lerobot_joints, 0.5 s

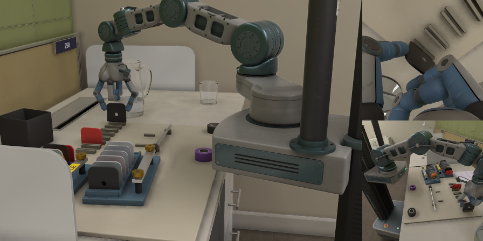R joints 51 -44 65 47 1 68 -25, 695 -188 81, 0 0 -100, 95 31 0, 65, tips 0 -42 157, -17 0 123, 0 42 157, 22 0 94. Torso joints 574. Base. Camera -241 1024 480, 47 -84 -29, -87 -48 -1
{"j1.pos": 50.5, "j2.pos": -44.3, "j3.pos": 64.8, "j4.pos": 46.8, "j5.pos": 0.6, "j6.pos": 68.3, "j7.pos": -24.6, "grip.pos": 41, "thumb_x.pos": 0.0, "thumb_y.pos": -41.6, "thumb_z.pos": 157.2, "index_x.pos": -17.4, "index_y.pos": 0.0, "index_z.pos": 122.5, "middle_x.pos": 0.0, "middle_y.pos": 42.4, "middle_z.pos": 157.3, "ring_x.pos": 22.5, "ring_y.pos": 0.0, "ring_z.pos": 94.3, "t1.pos": 574.4, "forward.pos": 0.0, "left.pos": 0.0, "turn_left.pos": 0.0}

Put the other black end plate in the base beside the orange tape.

{"j1.pos": 61.7, "j2.pos": -64.8, "j3.pos": 51.3, "j4.pos": 64.7, "j5.pos": 0.7, "j6.pos": 63.8, "j7.pos": -16.4, "grip.pos": 31, "thumb_x.pos": 0.0, "thumb_y.pos": -34.6, "thumb_z.pos": 155.6, "index_x.pos": -24.6, "index_y.pos": 0.0, "index_z.pos": 110.4, "middle_x.pos": 0.0, "middle_y.pos": 29.4, "middle_z.pos": 153.6, "ring_x.pos": 23.2, "ring_y.pos": 0.0, "ring_z.pos": 98.4, "t1.pos": 574.4, "forward.pos": 0.0, "left.pos": 0.0, "turn_left.pos": 0.0}
